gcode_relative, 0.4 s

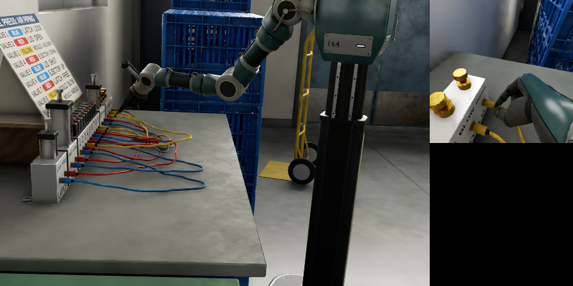R -28 -848 56, 27 -50 -82, -89 -45 -2, 0, tips 15 39 124, 17 57 125, 6 45 64, -10 42 58, -22 41 53. Base. Camera 1546 270 492, -88 -39 -28, -42 90 5

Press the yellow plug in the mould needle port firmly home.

G91 G1 X0.0 Y0.0 Z0.0 A0.0 B0.0 C0.0 S22.9
M100 (thumb) -0.6 -18.1 2.9
M100 (index) -2.0 16.7 2.5
M100 (middle) 0.0 -0.8 3.7
M100 (ring) 0.0 -0.8 3.1
M100 (little) -0.2 -0.5 2.5
